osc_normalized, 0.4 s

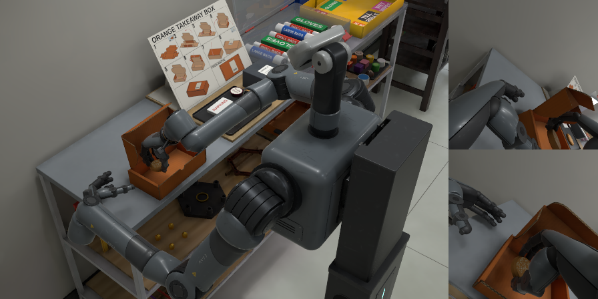R 586 32 887, -1 -1 -100, 100 2 -1, 43, tips 17 17 123, 26 74 124, 6 79 125, -15 71 121. L 624 157 882, -11 -99 -11, -96 8 26, 96, tips 17 12 122, 29 -105 124, 6 -106 125, -18 -106 121. Base. Camera -379 865 2002, 49 -59 -65, -78 -62 -2

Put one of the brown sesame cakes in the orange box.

[0.033, 0.044, -0.326, 0.000, 0.000, 0.000, 0.40, 0.000, 0.000, 0.000, 0.000, 0.000, 0.000, 0.000, 0.000, 0.000, 0.000, 0.000, 0.000, 0.000, 0.000, 0.000, 0.000, 0.000, 0.000, -1.00, 0.000, 0.000, 0.000, 0.000, 0.000, 0.000, 0.000, 0.000, 0.000, 0.000, 0.000, 0.000, 0.000, 0.000, 0.000]
